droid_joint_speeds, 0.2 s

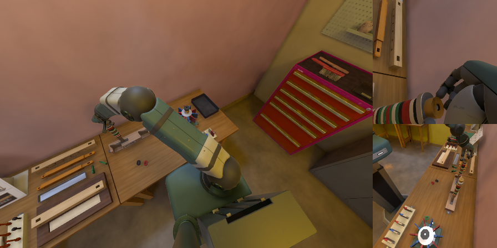R joints -42 52 80 8 -24, 581 470 292, 23 -12 -97, 49 87 1, 21, tips 16 22 106, 17 71 107, 6 44 72. Torso joints 780. Base. Camera 6 151 978, 50 -18 -84, -33 -94 0

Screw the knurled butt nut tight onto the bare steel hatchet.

[-0.08, -0.11, 0.52, -1.02, -1.61, 0.85, 0.002, 0.011, 0.001, 0.002, -0.011, 0.002, 0.000, 0.000, 0.000, 0.000, 0.000, 0.000, 0.00]
